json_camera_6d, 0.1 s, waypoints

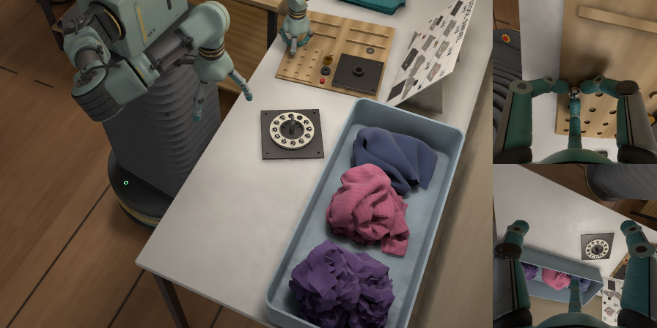R -76 -173 1306, 2 55 84, 55 -70 45, 142, tips 0 -82 147, 71 41 147, -71 41 147. L 170 -413 1847, 2 55 83, 93 -31 18, 21, tips 0 18 132, 16 -10 133, -17 -9 133. Base. Camera 2110, -2 -55 -83
{"right": {"position": [-0.076, -0.173, 1.306], "rotation": [-0.834, -0.452, 0.316, 0.551, -0.703, 0.450], "gripper": 0.142, "thumb": [0.000, -0.082, 0.147], "index": [0.071, 0.041, 0.147], "middle": [-0.071, 0.041, 0.147]}, "left": {"position": [0.170, -0.413, 1.847], "rotation": [-0.358, -0.776, 0.519, 0.934, -0.308, 0.183], "gripper": 0.021, "thumb": [0.000, 0.018, 0.132], "index": [0.016, -0.010, 0.133], "middle": [-0.017, -0.009, 0.133]}, "base": [0.000, 0.000, 0.000]}

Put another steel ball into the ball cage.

{"right": {"position": [-0.076, -0.172, 1.306], "rotation": [-0.834, -0.452, 0.317, 0.551, -0.703, 0.449], "gripper": 0.142, "thumb": [0.000, -0.082, 0.147], "index": [0.071, 0.041, 0.147], "middle": [-0.071, 0.041, 0.147]}, "left": {"position": [0.171, -0.412, 1.848], "rotation": [-0.350, -0.779, 0.521, 0.936, -0.304, 0.175], "gripper": 0.014, "thumb": [0.000, 0.014, 0.133], "index": [0.013, -0.007, 0.133], "middle": [-0.013, -0.007, 0.133]}, "base": [0.000, 0.000, 0.000]}
